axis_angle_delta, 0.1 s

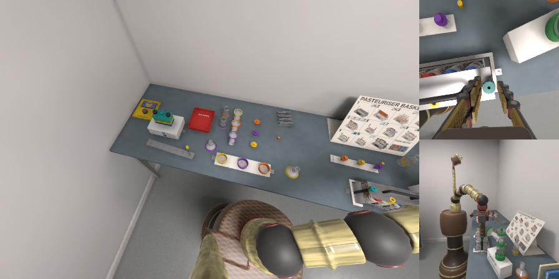R 430 -739 132, 1 0 -100, -6 -100 0, 33. Base. Camera 38 200 894, 45 15 -88, 30 -95 -1

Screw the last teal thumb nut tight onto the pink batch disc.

position: 0.0 0.0 0.1; rotation: 0.00 0.00 1.00 28.4; gripper: 3.3
base: 0.0 0.0 0.0
